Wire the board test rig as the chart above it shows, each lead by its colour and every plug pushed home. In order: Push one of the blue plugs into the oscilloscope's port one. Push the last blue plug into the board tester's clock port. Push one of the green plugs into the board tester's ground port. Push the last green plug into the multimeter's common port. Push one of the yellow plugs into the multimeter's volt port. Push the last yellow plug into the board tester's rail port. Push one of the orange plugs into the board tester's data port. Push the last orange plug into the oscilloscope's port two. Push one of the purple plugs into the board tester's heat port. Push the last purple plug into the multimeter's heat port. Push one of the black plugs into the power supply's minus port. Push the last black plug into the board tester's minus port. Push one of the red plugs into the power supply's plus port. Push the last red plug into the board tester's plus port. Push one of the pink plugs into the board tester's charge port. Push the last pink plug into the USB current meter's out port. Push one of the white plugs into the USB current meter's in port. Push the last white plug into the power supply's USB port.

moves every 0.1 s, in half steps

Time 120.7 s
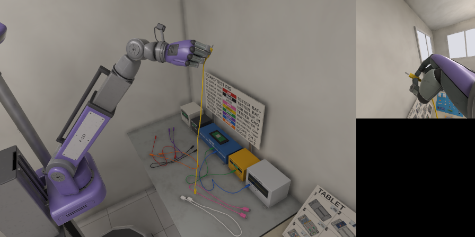C535 R517563418587545518540456419000t517538605i519557604m507533570r492528565l483531557e443574428

hold
hold
R486510515504500502500
R470522535507500503500
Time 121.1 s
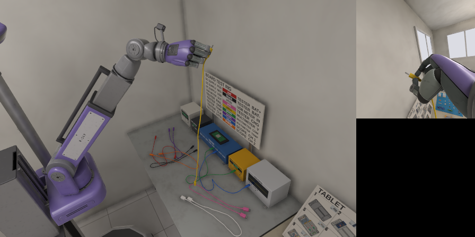C535 R516564419587545519540457419000t517538605i519557604m507533570r492528565l483531557e443574429

R453534557511500505500
R444542571514502507500
R435552584518502509500
R430558591521502512500
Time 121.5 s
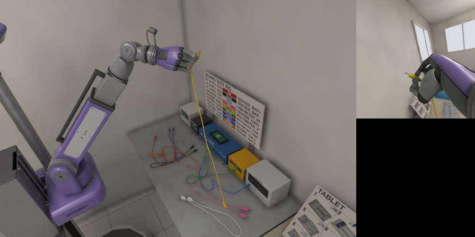C535 R506572432586546522540466415000t517538605i519557604m507533570r492528565l483531557e434579439

R426560595520502514500
R425560597522502515500
R424560599522502515500
R424560599521500517500
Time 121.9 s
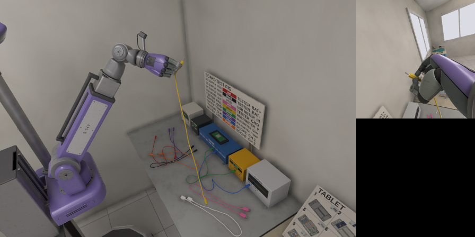C535 R491584451582550527540482410000t517538605i519557604m507533570r492528565l483531557e422585454

R425560597518500518500
R425560597518500518500
R427562596517500519500
R427564596511496523500
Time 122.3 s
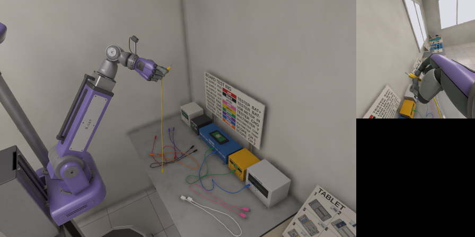C535 R476596470578554532540497409000t517538605i519557604m507533570r492528565l483531557e411591467

R432570592492482531500
R444576580475470539500
R478592545472476540500
R515604505481494535500
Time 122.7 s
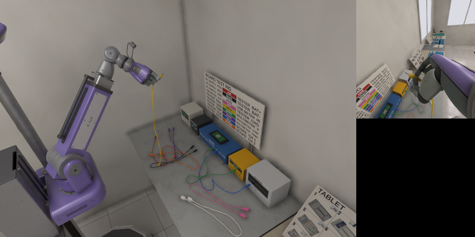C535 R465612485560573534552498414000t517538605i519557604m507533570r492528565l483531557e406595477

R546610469492514527500t503521478i504484490
R560608449498526523500
R563604442499530520500
R566604441500530518500
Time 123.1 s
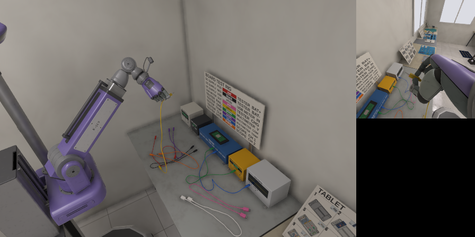C535 R475633478551583524540502408000t518538604i519557604m507533570r492528565l483531557e420607476

R566606441495520515500
R565606442491508514500
R565608442485494513500
R566608441483486512500
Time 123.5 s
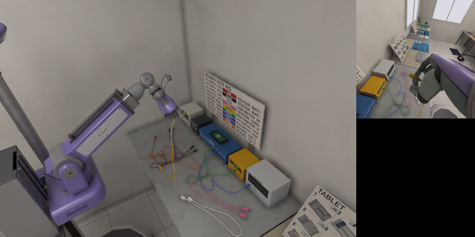C535 R487654467544588516533501406000t518538604i519557604m507533570r492528565l483531557e434622471

R566608441481482511500
R564608444484480510500
R564610455487480509500
R564612468492482507500
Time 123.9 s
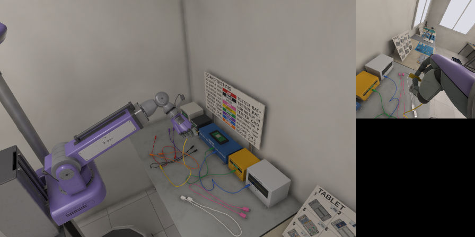C535 R500676456535593512545494411000t518538604i519557604m507533570r492528565l483531557e444639463

R563616493496484503500
R560618513500488500500
R559622526503488499500
R560622528504488500500
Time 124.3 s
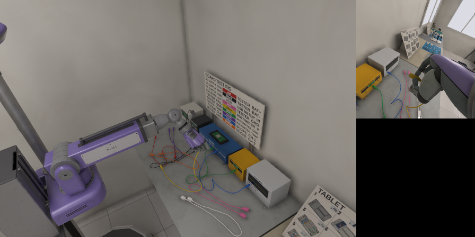C535 R511700457532594514553494415000t518538604i519557604m507533570r492528565l483531557e454657462

R560622528504488500500
R557622529504490500500
R553620538503496504500
R548620547500504509500
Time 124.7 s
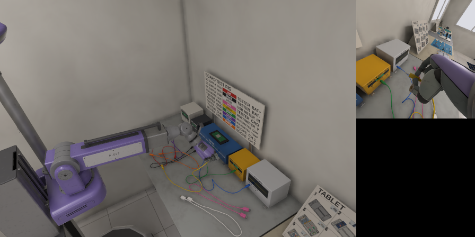C535 R522724463530594518558497419000t518538604i519557604m507533570r492528565l483531557e465676466

R542618556498510513500
R539618558498512513500
R539616558498512508500
R538614556497510505500
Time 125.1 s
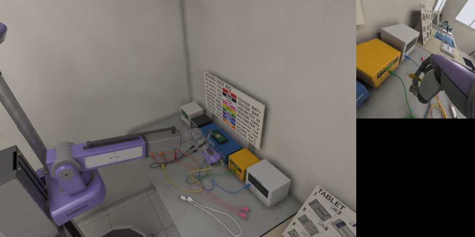C535 R530747474524596514552500414000t518538604i519557604m507533570r492528565l483531557e478694479

R534602545498508504500
R532588531
R526566519
R521548512
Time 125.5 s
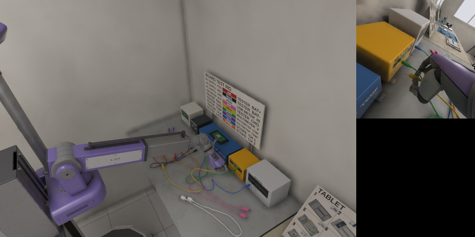C535 R537765482523596513549500413000t518538604i519557604m507533570r492528565l483531557e487710487

R511524505
R504510500
hold
hold
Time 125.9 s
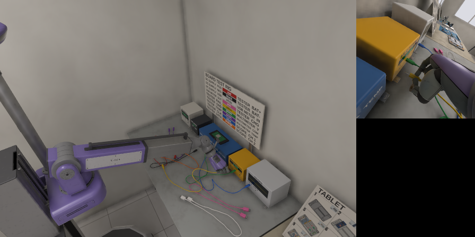C535 R538769482523596513549500413000t518538604i519557604m507533570r492528565l483531557e489714488

hold
R498496499
hold
R498494499
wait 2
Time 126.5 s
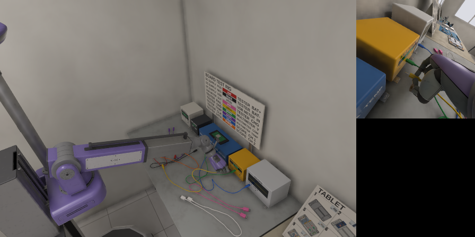C535 R538768482523596513549500413000t518538604i519557604m507533570r492528565l483531557e489713488

hold
R505500503501510498500
R514500509502516496500
R518500513502514496500
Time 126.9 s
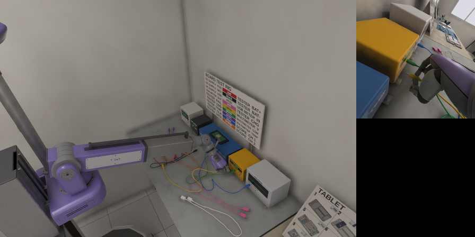C535 R540769484526596512543500410000t518538604i519557604m507533570r492528565l483531557e490714490

R519500511
R514500507
R512498503
R506498501
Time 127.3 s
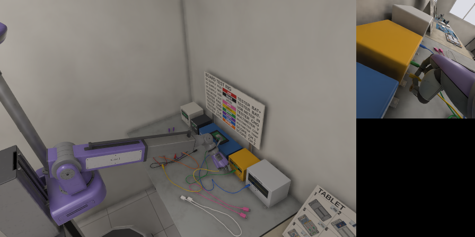C535 R543769485526596512542500409000t518538604i519557604m507533570r492528565l483531557e494714492

hold
hold
R500498500500502500500
R504498502500504500500
R509498504500506500500
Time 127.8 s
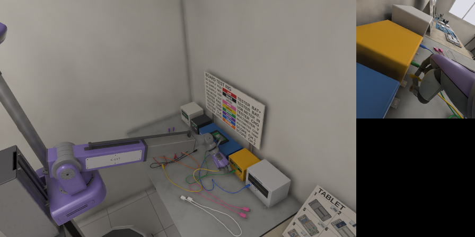C535 R543769485526596511540500409000t517538604i519557604m507533570r492528565l483531557e494714493

R511498505500506500500
R513498506500506500500
R513498506500508500500
R514498507501508498500
